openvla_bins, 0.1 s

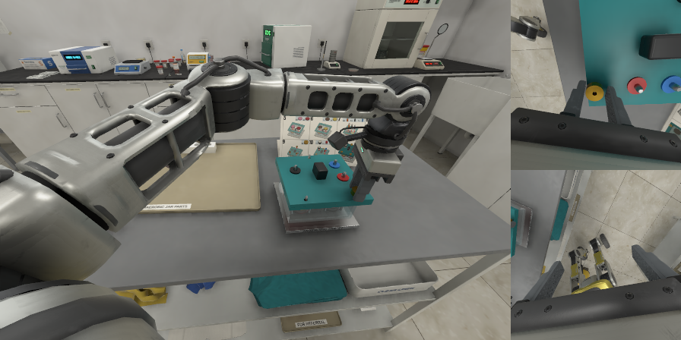R 361 46 87, 0 78 62, 68 46 -57, 110. L 236 46 446, 0 78 62, 18 -61 77, 33. Base. Camera 450, 0 -78 -62

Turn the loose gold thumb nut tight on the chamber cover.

128 128 128 128 128 128 255 128 128 128 127 144 141 75 128 128 128
